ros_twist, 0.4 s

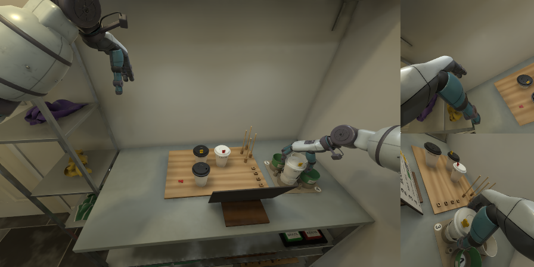R 633 -550 159, 1 -3 -100, 79 61 -1, 83, tips 22 5 153, 34 110 154, 9 107 155. L 743 196 561, 0 0 -100, -100 0 0, 119, tips 22 14 152, 30 -130 154, 6 -130 154. Base. Camera 138 -10 748, 81 -10 -58, -12 -99 0

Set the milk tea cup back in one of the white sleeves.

right_twist: {linear: {x: 0.001, y: -0.001, z: -0.105}, angular: {x: 0.00, y: 0.00, z: 0.00}}
right_gripper: {position: 0.068}
right_thumb: {thumb_x: 0.000, thumb_y: 0.000, thumb_z: 0.000}
right_index: {index_x: 0.000, index_y: 0.000, index_z: 0.000}
right_middle: {middle_x: 0.000, middle_y: 0.000, middle_z: 0.000}
left_twist: {linear: {x: 0.000, y: 0.000, z: 0.000}, angular: {x: 0.00, y: 0.00, z: 0.00}}
left_gripper: {position: 0.119}
left_thumb: {thumb_x: 0.000, thumb_y: 0.000, thumb_z: 0.000}
left_index: {index_x: 0.000, index_y: 0.000, index_z: 0.000}
left_middle: {middle_x: 0.000, middle_y: 0.000, middle_z: 0.000}
cmd_vel: {linear: {x: 0.000, y: 0.000}, angular: {z: 0.000}}
